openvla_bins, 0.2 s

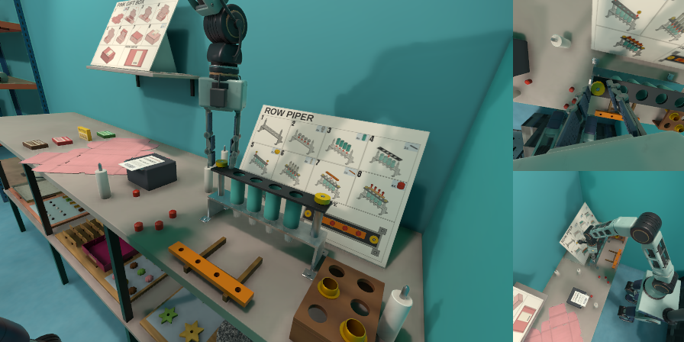R -85 -32 564, -8 92 39, 99 12 -8, 39. Base. Camera 1165, 8 -92 -39

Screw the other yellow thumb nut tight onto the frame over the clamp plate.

128 128 128 133 55 96 72 128 128 128
